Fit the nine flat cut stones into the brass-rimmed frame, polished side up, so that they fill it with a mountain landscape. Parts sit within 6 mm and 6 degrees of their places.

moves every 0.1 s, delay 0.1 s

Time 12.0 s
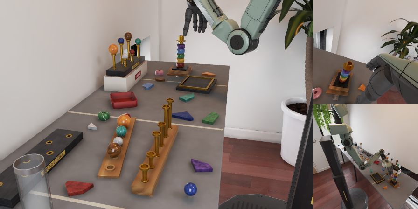C523 R543553615490599511553496585115t519487648i527625649m505626650r484626645e585551534

hold
Rm500498500
Ri497500500m500477498r500488501
Ri495500500m501448482r500451492
Ri493500499m502436455r502430465
Rm502455450r503442438
Rm502481465r503474446
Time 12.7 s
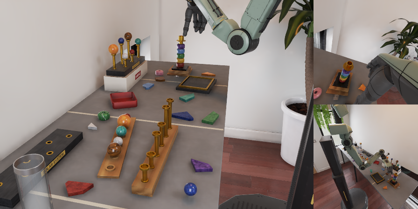C523 R543553615490599511553496585091t519487648i522623649m506571629r483574635e585551534

Rm501496487
Rm500499493r500500491
Rm500500495
Rm500500496 B498500504
B492500516
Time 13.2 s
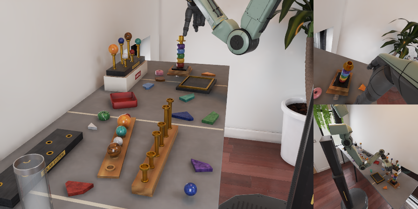C523 R543553615490599511553496585081t520487647i520621650m508553591r486548580e585551534

B485500530
R501499498 B479499543
R501498497 B476499551
B474499552
B475499550
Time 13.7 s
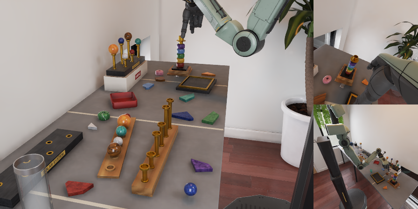C523 R537553600489599509542496591081t520487647i520621650m508553590r486548579e589551525

B479499544
B484499533
R499501501 B491500518
R500501502
hold
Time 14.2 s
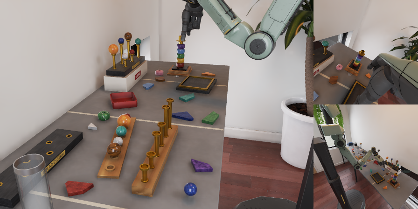C523 R533553582487599508529496596081t520487647i520621650m508553590r486548579e595551515

hold
hold
hold
R501504495501494503500t500501500i500499500
R501510491501487506500t500504501i500496500
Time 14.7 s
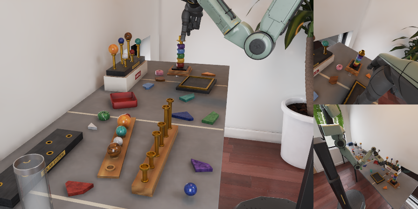C523 R533553583487599508529496596081t520487647i520621650m508553590r486548579e595551515

R502515487501480509500t500508501i500494500
R503518483501475511500t500510501i500494499
R504521480500472510500t500511500
R502522479498469509500t500505500
R500524478498467507500t500504500i500503499
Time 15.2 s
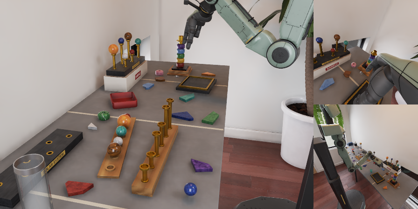C523 R534561575471596500490497599063t520499649i520608651m508553590r486548579e617557505

R499525478498466504500i500501500
R498526477499465502500t500506500i500496500m500500498r500500499
R498526476499465501500t499500500i500501500m500500499r500500501
R498526476500465500500t500499500i500501500r500500501
R497526476501464499500t500498500m500500501
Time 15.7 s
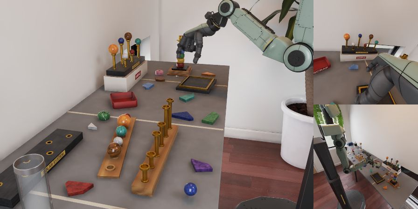C523 R533575561473594477431498573057t520504649i520608650m508553589r486548579e627558498

R497525475503465498500
R497524475505465497500
R497524475506467497500
R497522477507471498500
R498519480506476500500
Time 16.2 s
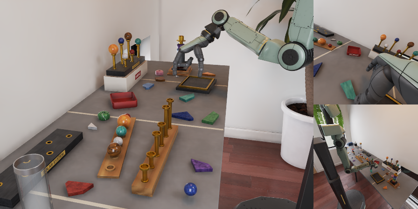C523 R533589547494596474401499515060t520503649i520610650m508553590r486548580e624558502

R499517484505480500500
R499515489504486500500
R500513493503492500500
R500508497502496500500
hold
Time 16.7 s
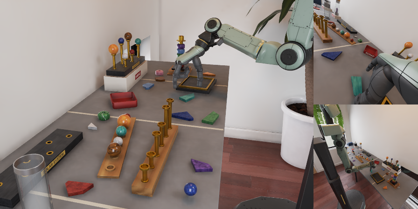C523 R532598539502598483402499482060t520503649i520610650m508553590r486548580e622557502

R500500500
hold
hold
R499506498
R499512496
R499515496500501500500
